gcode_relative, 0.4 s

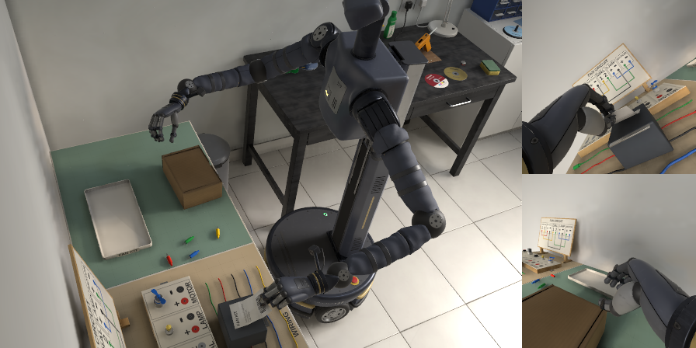R 676 -108 153, 14 72 -68, 80 32 50, 30, tips 15 24 125, 21 69 125, 4 70 125, -13 70 122, -28 72 109. L 489 581 130, 71 7 -70, -69 -8 -72, 0, tips 15 -42 123, 23 -52 125, 6 -53 124, -10 -42 58, -22 -41 53. Base. Camera 767 1248 1366, -22 -66 -71, -97 24 8

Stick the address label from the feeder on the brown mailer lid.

T1 G91 G1 X0.0 Y0.0 Z0.0 A0.0 B0.0 C0.0 S30.2
T2 G91 G1 X10.2 Y1.3 Z39.8
T2 M100 (thumb) -1.0 4.9 3.0
T2 M100 (index) 0.7 -2.6 1.7
T2 M100 (middle) 0.3 -0.8 1.2
T2 M100 (ring) -1.0 -0.9 -0.8
T2 M100 (little) -0.4 -0.2 -1.4
